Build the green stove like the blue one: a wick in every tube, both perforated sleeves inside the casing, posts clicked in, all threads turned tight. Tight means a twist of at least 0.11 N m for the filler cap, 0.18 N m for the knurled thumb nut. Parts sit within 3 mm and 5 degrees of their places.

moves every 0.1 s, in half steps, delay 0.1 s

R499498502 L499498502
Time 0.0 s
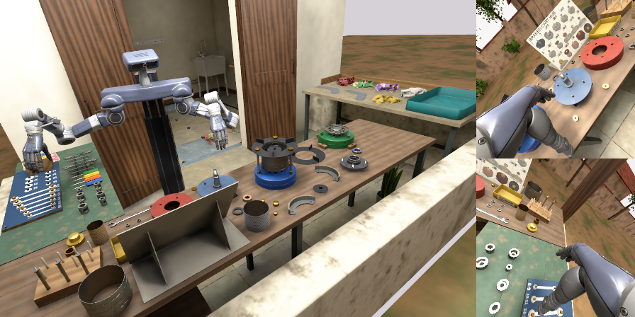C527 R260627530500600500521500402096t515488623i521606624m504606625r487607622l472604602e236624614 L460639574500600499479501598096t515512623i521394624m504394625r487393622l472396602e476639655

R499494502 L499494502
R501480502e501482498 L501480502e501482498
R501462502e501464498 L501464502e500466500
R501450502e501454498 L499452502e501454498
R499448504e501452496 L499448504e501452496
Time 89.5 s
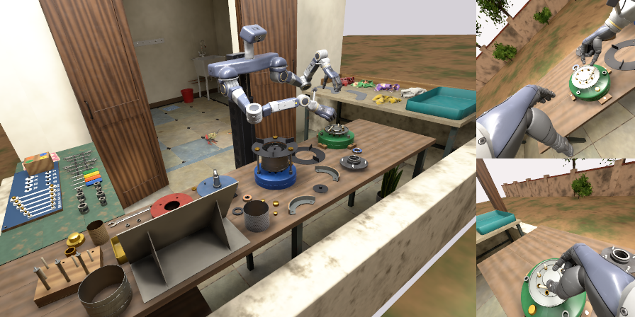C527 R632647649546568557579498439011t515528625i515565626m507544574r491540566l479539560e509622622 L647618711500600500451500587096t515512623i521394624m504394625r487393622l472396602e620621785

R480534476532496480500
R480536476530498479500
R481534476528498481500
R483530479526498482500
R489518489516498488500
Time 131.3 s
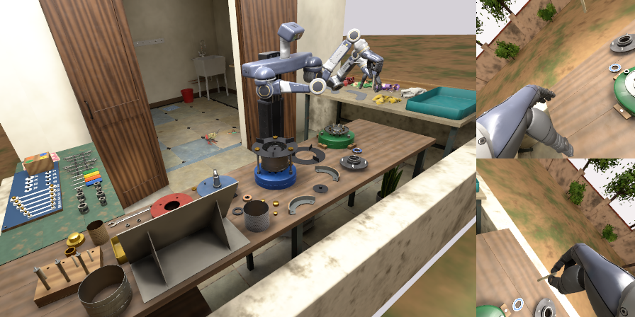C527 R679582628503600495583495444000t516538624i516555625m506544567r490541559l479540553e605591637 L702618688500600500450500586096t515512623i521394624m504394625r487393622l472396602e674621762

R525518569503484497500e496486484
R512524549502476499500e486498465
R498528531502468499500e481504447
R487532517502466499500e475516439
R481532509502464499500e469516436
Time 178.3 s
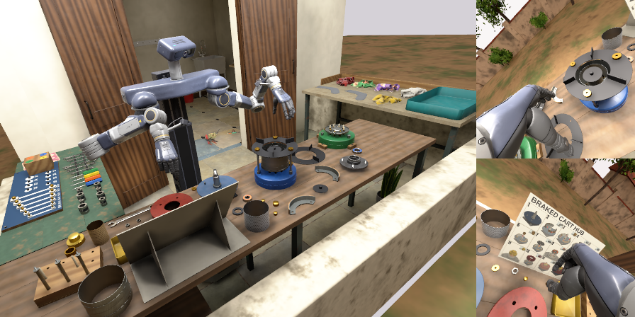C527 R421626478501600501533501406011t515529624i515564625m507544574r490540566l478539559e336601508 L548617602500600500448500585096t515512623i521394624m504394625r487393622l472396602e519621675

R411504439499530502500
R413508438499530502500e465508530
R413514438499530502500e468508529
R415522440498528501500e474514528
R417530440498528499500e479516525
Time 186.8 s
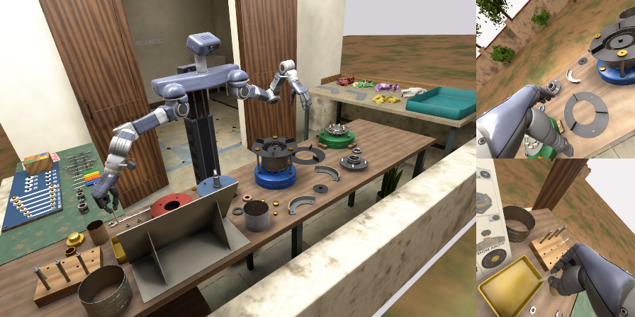C527 R372643459500600500439500421000t515537624i517554625m507544567r490541559l478540554e365605556 L583617639500600500448500585096t515512623i521394624m504394625r487393622l472396602e556621716

B487570500
B487571500
B487571501
B487570501
B487570500
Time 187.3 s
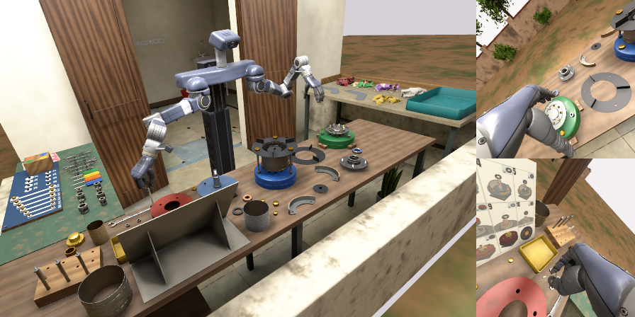C527 R400643487500600500439500421000t515537624i517554625m507544567r490541559l478540554e392605585 L610617668500600500448500585096t515512623i521394624m504394625r487393622l472396602e583621744

B487569500
B487566500
B488563501
B489560501
B490556500
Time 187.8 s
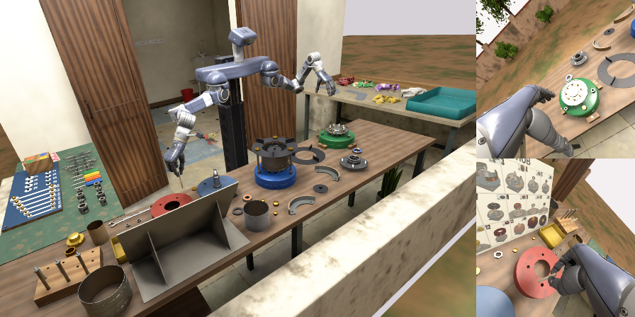C527 R425643515500600500439500421000t515537624i517554625m507544567r490541559l478540554e417605611 L635617695500600500448500585096t515512623i521394624m504394625r487393622l472396602e608621771

B491551500
B491546500
B492540500
B494534500
B495528500
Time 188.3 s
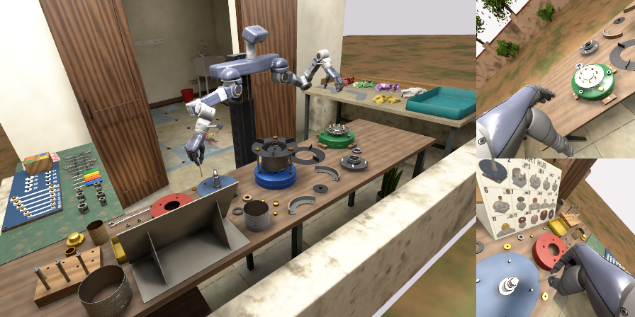C527 R443643534500600500439500421000t515537624i517554625m507544567r490541559l478540554e433605629 L653618714500600500448500585096t515512623i521394624m504394625r487393622l472396602e624621789

B496522500
B497515500
B498508500
hold
Rt502506499
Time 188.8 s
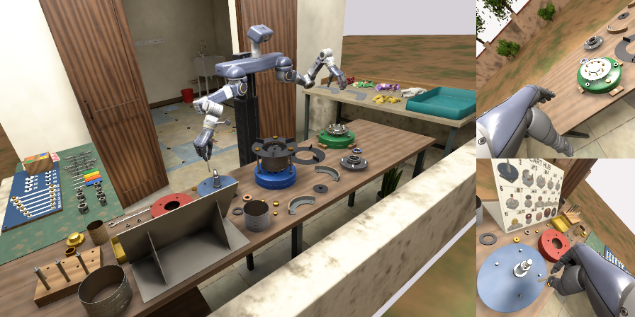C527 R449643540500600500439500421000t515537624i517554625m507544567r490541559l478540554e438605635 L659618721500600500448500585096t515512623i521394624m504394625r487393622l472396602e629621794

hold
hold
hold
hold
hold
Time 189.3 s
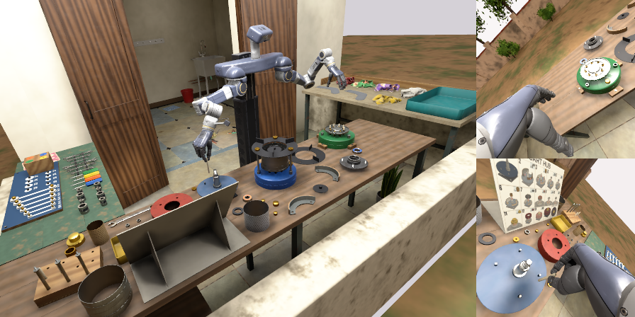C527 R449643540500600500439500421000t516537625i517554625m507544567r490541559l478540554e438605634 L659617721500600500448500585096t515512623i521394624m504394625r487393622l472396602e629621794

hold
R525494515500494500500
R554488529500486500500
R576484541498480499500
R587482548498476499500e488502513
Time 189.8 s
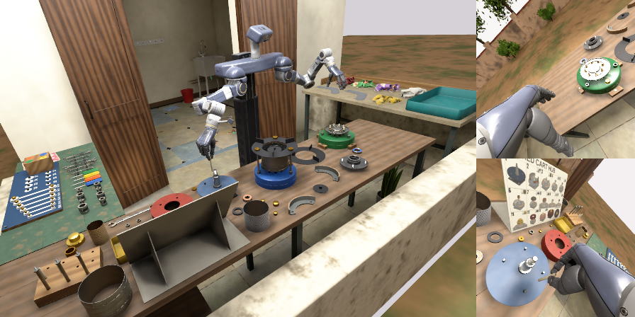C527 R457642544500600500445500417000t516537625i517554625m507544567r490541559l478540554e437607636 L658617720500600500448500585096t515512623i521394624m504394625r487393622l472396602e629621794

R592480551500474500500e495496505
R592480551500474500500e501494498
R594480550501476498500e506498493
R592482549501476498500e509498490
R592482549501474498500e514500485
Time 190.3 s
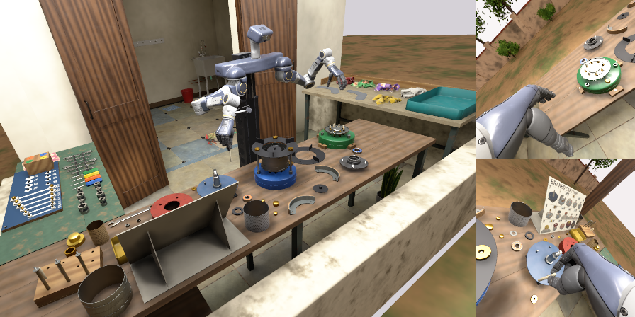C527 R482637557500600499465499406000t516537625i517554625m507544567r490541559l478540554e436606636 L659617721500600500448500585096t515512623i521394624m504394625r487393622l472396602e629621794

R594482550500474500500e518494480
R594482550500474500500e523490475
R592486549501474498500e528496474
R592488549499476498500e530496473
R594492550499476498500e535494470
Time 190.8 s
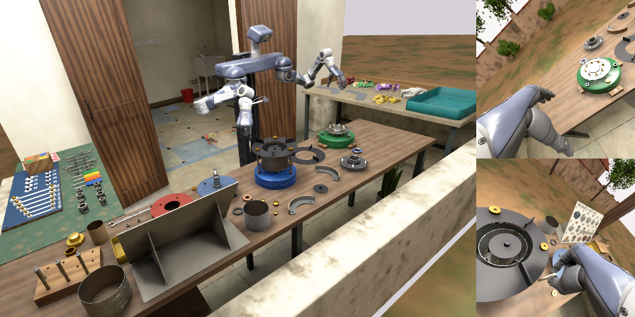C527 R508633570501600499489499401000t516537625i517554625m507544567r490541559l478540554e443604630 L659617721500600500448500585096t515512623i521394624m504394625r487393622l472396602e629621794

R594494550500474500500e540492467
R594496550500474500500t500504498i500497499e549496465
R594498550500474500500t499502499i500497500e555498465
R594500550501476498500t499501501i500501501m499500508r500499507l501499506e554496467
R592500549499476498500t499502501i500499501e556494469
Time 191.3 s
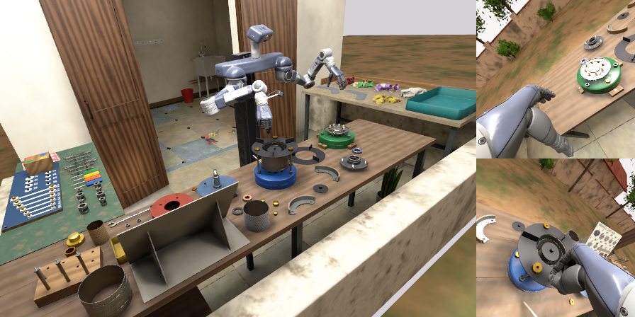C527 R534632584501600498513498401000t516539624i517551625m507544567r490541560l478540554e456603621 L659617721500600500448500585096t515512623i521394624m504394625r487393622l472396602e629621794

R592498549498474499500t499504500e566496470
R592498549498474499500t500504499i501496499m500500501r500500501l500500501e567496472
R591500547501476498500t500507498i501492498m500500497r500500497l500500498e566496476
R556500531501484498500t501505498i501494498
Rt500505498m500500497r500500497l501500497
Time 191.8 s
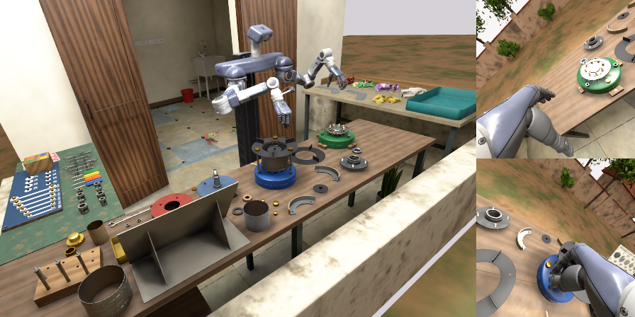C527 R559632596502600498535497406000t515540625i517551626m506544572r490540564l479539558e472601615 L659618721500600500448500585096t515512623i521394624m504394625r487393622l472396602e629621794

R496498501t500504499i500499500m500500498r500501498l500501498
R496498501i500501500m501500500r500501500l500500501
R498500501500500500500t500505499m500500502r500500502
Rt500505499i500499500
Rt500503499i500501500m500500502
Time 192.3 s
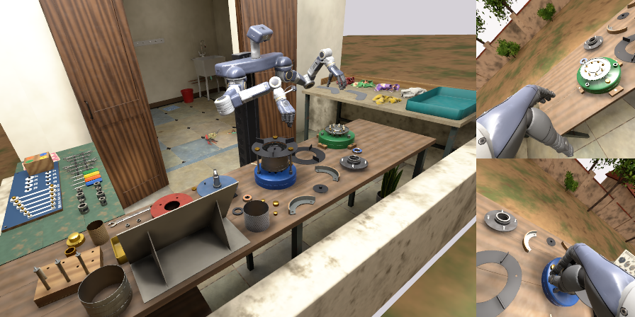C527 R559632597503600498536497407000t515539625i517550625m506544572r490541564l478539558e472601615 L659617721500600500448500585096t515512623i521394624m504394625r487393622l472396602e629621794

Rt500505499i500499500r500500501l501500501
Rt501507498i501495498m500500499r500500499l501500499
Rt501505498i501496498r500500499
Rt500497499i499503500m500499500r500499500l500501500
Rt500488500i498512501m500500502r500500502l500500502
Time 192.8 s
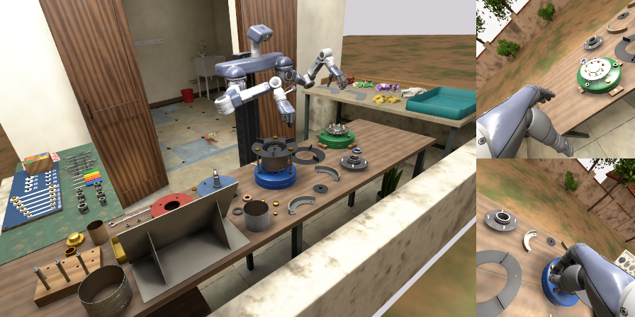C527 R559632597502600498536497407000t515541624i517553625m506543572r490540564l479539557e472601615 L659617721500600500448500585096t515512623i521394624m504394625r487393622l472396602e629621794

Rt500485500i498515500
hold
Rm500500501
hold
hold
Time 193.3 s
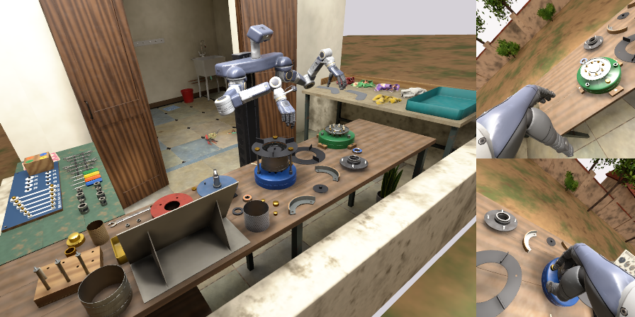C527 R559632597502600498536497407015t515526624i515568625m506544575r490540566l479539559e472601615 L659617721500600500448500585096t515512623i521394624m504394625r487393622l472396602e629621794

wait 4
R496498501
Rt500501500
hold
hold
R498500499t500499500i500502500
Rt500492502i500511502
Rt499479502i499524502
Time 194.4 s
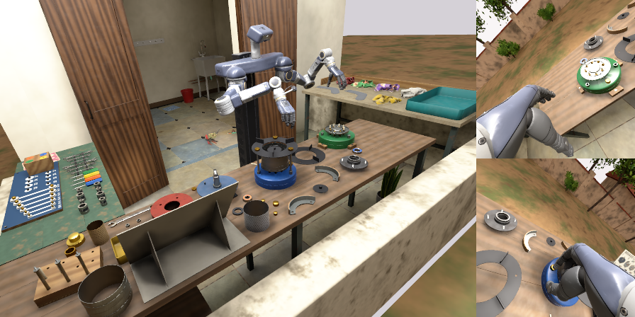C527 R559632597502600498536497407019t515524625i515572626m506544575r490540566l479539559e472602615 L659617721500600500448500585096t515512623i521394624m504394625r487393622l472396602e629621794

Rt500469500i500531498
Rt501471497i501525495
hold
Rt500492498
Ri500505498
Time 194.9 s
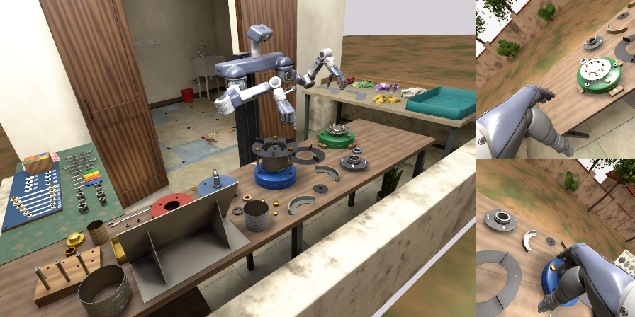C527 R559632597502600498536497407070t515488623i516602625m506544575r490540566l479539559e472602615 L659617721500600500448500585096t515512623i521394624m504394625r487393622l472396602e629621794

hold
R485498502500504500500t500507501i500493500
R458496503500512500500t500511501i500489500
R427494503502520501500t500514501i500489499
R406494504502528501500t500512496i500489489e440500521
R394496509502532501500t500511489i500487482e430500529
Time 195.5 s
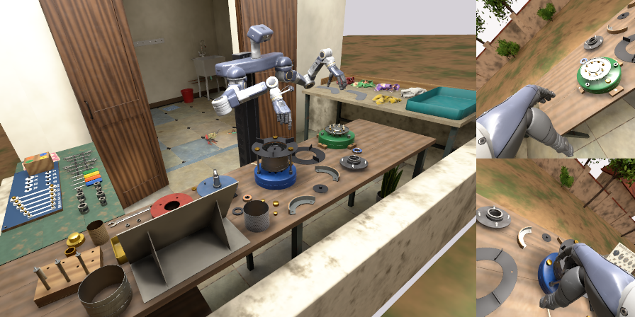C527 R548631597502600498525498403050t515501624i516589624m506544575r490540566l479539559e463602618 L659618721500600500448500585096t515512623i521394624m504394625r487393622l472396602e629621794

R391496512502532501500t501512483i501490485e431498535
R391496514501532502500t501510486i501491493e423476541
R390498516501532502500t501512493i501490499e418448553
R392502519503534503500t500510498i501490500e418452559
R392506519504534501500t501510499i501495500e423458571
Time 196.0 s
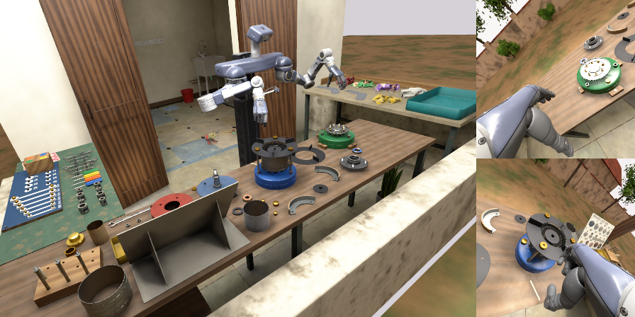C527 R519631600501600498495498400021t517521607i517570608m506544575r490540566l479539559e441595631 L659617721500600500448500585096t515512623i521394624m504394625r487393622l472396602e629621794

R410526513502528501500t500501500i500499500e439480565
R441562503501520502500t500498499i501498499m500500497r500500498l500500498e464516540 Le500500500
R475590493501512502500t500499500i500498500m500500499r500500501l500500501e488544513
R499602487t500503500m500500501r500500501l500500501e502552499
R512604487t501504500e513554491
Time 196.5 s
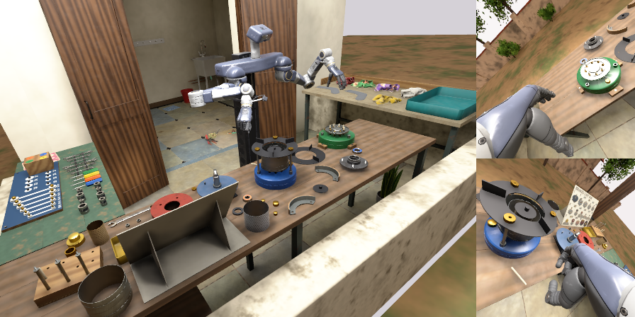C527 R503646601500600500475500403015t517525606i518565608m506544573r490540566l479539559e432600640 L659617721500600500448500585096t515512623i521394624m504394625r487393622l472396602e629621794

R514604487t500501499i500498499m500500501e519564493
R514604487t500502499i500497499m500500497r500500497l501500498e520566495
R514604487t500499500i500499500m500500499r500499500l501500500e522558495
R513594489498502499500t500502500i500498500m500500499r500500499l500500499e518546494
R510576492t500501501i500502501m500500502r500500501l500500501e516536496
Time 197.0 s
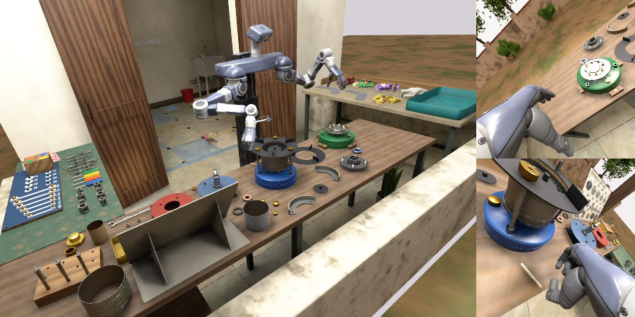C527 R506675597499600501475500403011t517528606i518563607m506543573r490540565l479539559e437615639 L659617721500600500448500585096t515512623i521394624m504394625r487393622l472396602e629621794

R506550493i500502500
R503522497r500500501
hold
hold
R498498501
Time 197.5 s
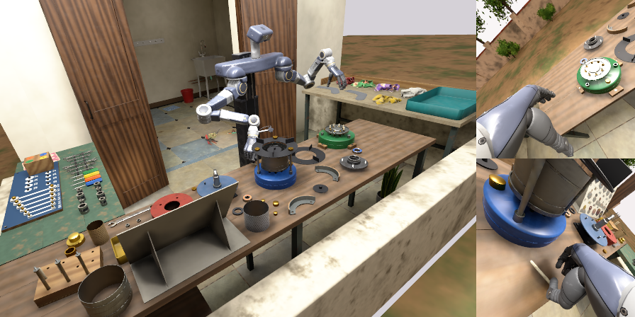C527 R508684596499600500474500403011t517529607i518565607m506543574r490540566l479539560e439619638 L659617721500600500448500585096t515512623i521394624m504394625r487393622l472396602e629621794

hold
hold
R501514504501500498500
R504526507
R502530507
R501526504498500499500
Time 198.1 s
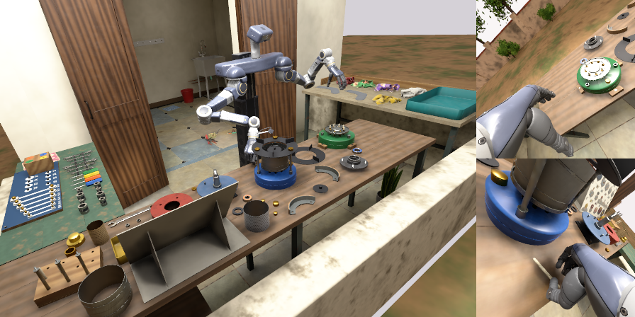C527 R509688597500600500474500403011t517529607i518565607m506543574r490540566l479539560e440622639 L659617721500600500448500585096t515512623i521394624m504394625r487393622l472396602e629621794

R501524504
R499520504
R498510501
R498506501
hold
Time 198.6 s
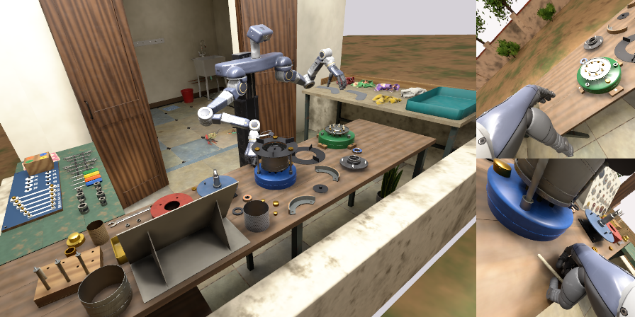C527 R509692597500600499475499403010t517529606i518565607m506543574r490540566l479539560e440624640 L659617721500600500448500585096t515512623i521394624m504394625r487393622l472396602e629621794

Ri499500501
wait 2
Rt500504500i500497501
Ri500496501
Ri500496501
Rt500503501i500496501
Ri500496501
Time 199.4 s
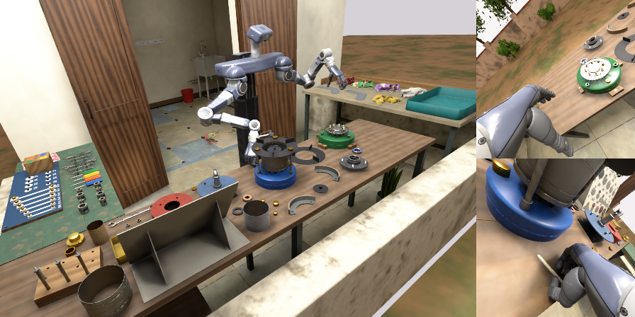C527 R509692597500600499474499403005t517533606i518562607m506543574r490540566l479539560e440624640 L659617721500600500448500585096t515512623i521394624m504394625r487393622l472396602e629621794

Ri500496500
Rt500502500i500495500
Rt500502500
Rt500503500i500496501
Ri500496501
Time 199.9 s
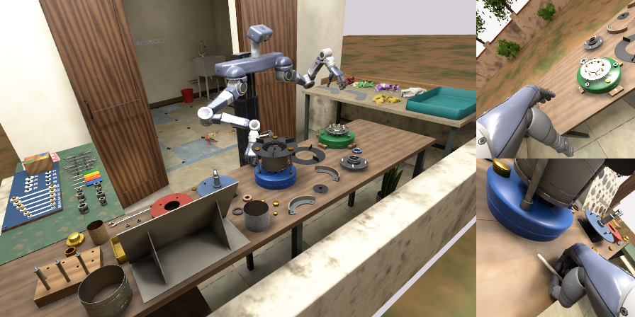C527 R509692597500600499474499403000t517536606i519556607m506543574r490540566l479539560e440624640 L659617721500600500448500585096t515512623i521394624m504394625r487393622l472396602e629621794

Rt501500500i500498500
Rt501500499i500499499m500500499r500500499l500500499
Rt501502498i501498498m500500497r500500497l500500497
hold
Ri500498500m500500497r500500497l501500497
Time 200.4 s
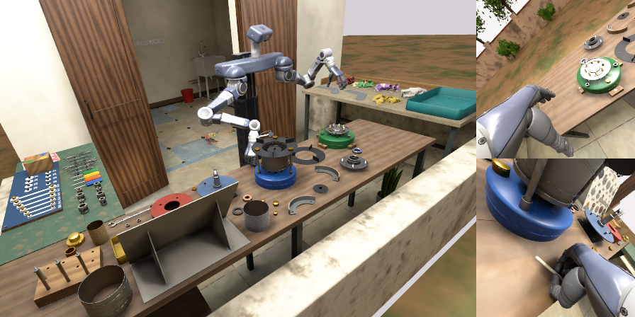C527 R509692597500600499474499403000t518537605i519555606m506544572r490540564l479539558e440624640 L659617721500600500448500585096t515512623i521394624m504394625r487393622l472396602e629621794

Rm500500497r500500497
Rm500500497r500500497l501501498
Rm500500497r500500497l500501498
R499498504
R499490504m500500497r500501498l500501498e497490495
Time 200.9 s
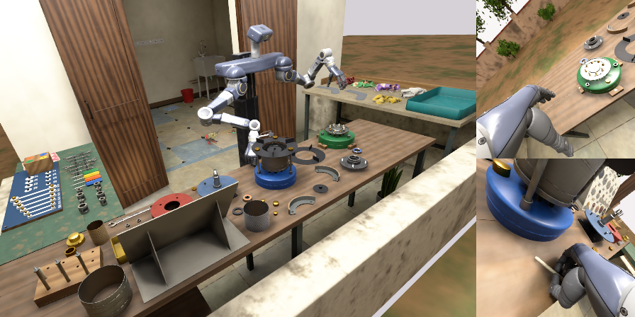C527 R509692597500600499474499403000t518537605i519554606m506544568r490540560l479540554e440624640 L659617721500600500448500585096t515512623i521394624m504394625r487393622l472396602e629621794

R498484501t500503499i500497499e497488495
R498480501m500501498e497490497
R499480502r499501499e499492498
R499482502e499492498
R500484500r500501499e499492496
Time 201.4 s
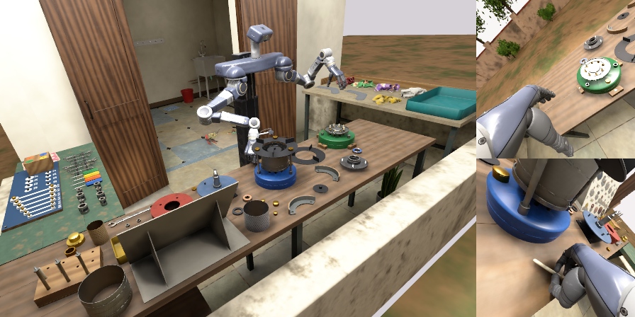C527 R509688598500600499474500403000t517537605i519554607m507545565r490541558l479541552e439621639 L659617721500600500448500585096t515512623i521394624m504394625r487393622l472396602e629621794

R498484499
R498488501
hold
hold
hold
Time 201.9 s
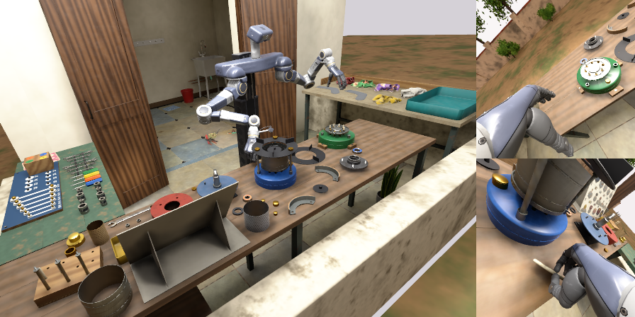C527 R509685597500600499474500403000t517537605i519554607m507545565r490542557l479541552e439620639 L659617721500600500448500585096t515512623i521394624m504394625r487393622l472396602e629621794

hold
R500500500
hold
hold
R499500502
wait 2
R499476502
R499452502
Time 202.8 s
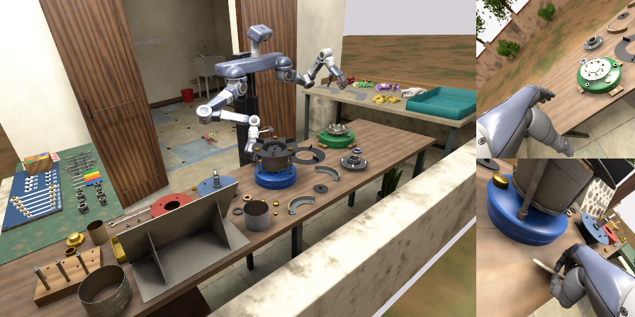C527 R509683597500600499475500403000t517537605i519554607m507545565r490542557l479541552e439620639 L659617721500600500448500585096t515512623i521394624m504394625r487393622l472396602e629621794

R498442501e494472492
R499438502e494470490
R503430505e497470489
R506420508e500468485
R510410511e505466481
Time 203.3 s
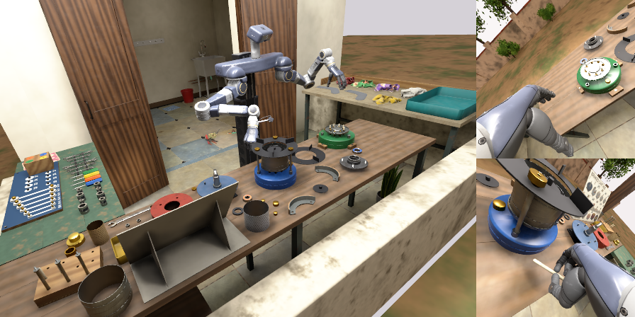C527 R510665598500600499475499403000t517537605i519554607m507545565r490542557l479541552e438612636 L659617721500600500448500585096t515512623i521394624m504394625r487393622l472396602e629621794

R513404514e511462476
R516404517500498500500e517458474
R524408519500496500500e523440469
R550430524500488500500e536426458
R573456528500478500500e556418455
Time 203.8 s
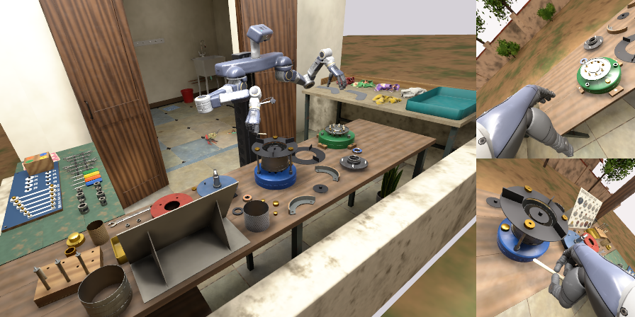C527 R517641603501600499479499402000t517537605i519554607m507545565r490542557l479541552e444597628 L659617721500600500448500585096t515512623i521394624m504394625r487393622l472396602e629621794

R589478530502474501500t500502500i501496498e569444452
R594492529502472501500e576478454
R596496530501470498500e583498460
R593490531501470498500e582498466
R591480532501470498500e579486474
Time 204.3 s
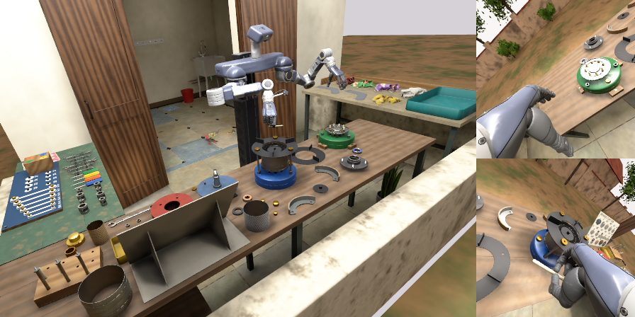C527 R543637611500600500505500400000t517537606i519554607m507545565r490542557l479541552e465589616 L659617721500600500448500585096t515512623i521394624m504394625r487393622l472396602e629621794

R589470532500470500500
R583460530500470500500
R575456528501472498500
R560460524499476498500
R541466517500482500500e535480499
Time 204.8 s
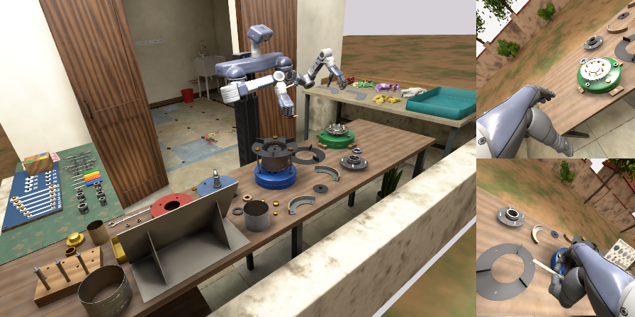C527 R565628619500600500531500405000t517537606i519554607m507545565r490542557l479541552e484585613 L659618721500600500448500585096t515512623i521394624m504394625r487393622l472396602e629621794

R520480510500490500500
R505492503
hold
hold
hold
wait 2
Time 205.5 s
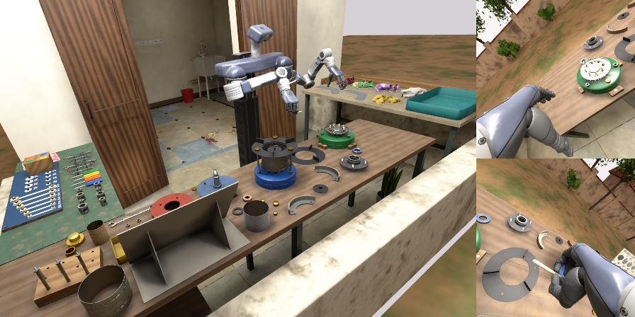C527 R568625620500600500535500406000t517537606i519554607m507545565r490542557l479541552e486583613 L659617721500600500448500585096t515512623i521394624m504394625r487393622l472396602e629621794

hold
R496500501
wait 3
Lm500501500
Li498500500m500515500r500508501l500501501
Li496500500m500547485r500538496l502520507
Li495500500m501554465r502562471l505552498
Lm502539454r502551450l507561471
